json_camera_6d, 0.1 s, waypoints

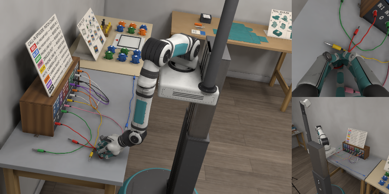R -226 268 1610, -75 38 54, 49 -22 84, 7, tips 0 -12 147, 12 -4 147, 6 9 147, -7 9 147, -12 -4 147. Camera 1169, 13 -83 -55
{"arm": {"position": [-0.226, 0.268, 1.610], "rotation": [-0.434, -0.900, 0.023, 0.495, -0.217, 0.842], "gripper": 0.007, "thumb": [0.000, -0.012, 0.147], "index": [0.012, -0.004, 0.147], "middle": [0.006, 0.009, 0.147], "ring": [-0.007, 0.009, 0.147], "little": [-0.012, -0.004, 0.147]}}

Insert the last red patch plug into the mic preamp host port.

{"arm": {"position": [-0.226, 0.268, 1.609], "rotation": [-0.434, -0.901, 0.023, 0.496, -0.217, 0.841], "gripper": 0.004, "thumb": [0.000, -0.013, 0.146], "index": [0.012, -0.004, 0.146], "middle": [0.004, 0.009, 0.145], "ring": [-0.006, 0.008, 0.146], "little": [-0.011, -0.003, 0.147]}}
